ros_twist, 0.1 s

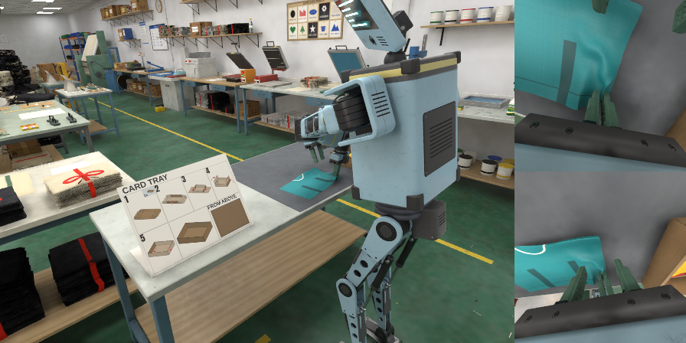R 445 -131 877, -37 -5 -93, 13 -99 0, 50. L 338 -134 818, 9 11 -99, 14 -99 -10, 6. Base. Camera -525 1073 1474, 71 -58 -40, -64 -76 -5

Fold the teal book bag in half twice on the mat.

right_twist: {linear: {x: 0.000, y: 0.000, z: 0.000}, angular: {x: 0.00, y: 0.00, z: 0.00}}
right_gripper: {position: 0.050}
left_twist: {linear: {x: 0.000, y: 0.000, z: 0.000}, angular: {x: 0.00, y: 0.00, z: 0.00}}
left_gripper: {position: 0.005}
cmd_vel: {linear: {x: 0.000, y: 0.000}, angular: {z: 0.00}}
